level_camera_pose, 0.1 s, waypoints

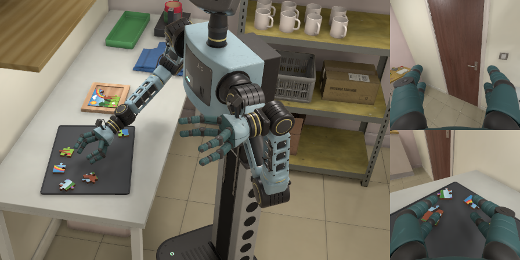R -372 1298 1538, -65 39 -65, -73 -7 68, 60, tips 19 -38 131, 19 38 131, -19 38 131, -19 -38 131. L 29 753 953, -93 7 -36, -35 12 93, 112, tips 19 66 131, 19 -66 131, -19 -66 131, -19 66 131. Base. Camera 1381, 3 60 80, 100 -4 0
R407824635435539435427493568060t500500500i500500500m500500500r500500500 L507688488407507464465512593112t500500500i500500500m500500500r500500500 B500500500

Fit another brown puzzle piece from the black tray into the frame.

R416823623424547456449499586060r500499499 B500501500
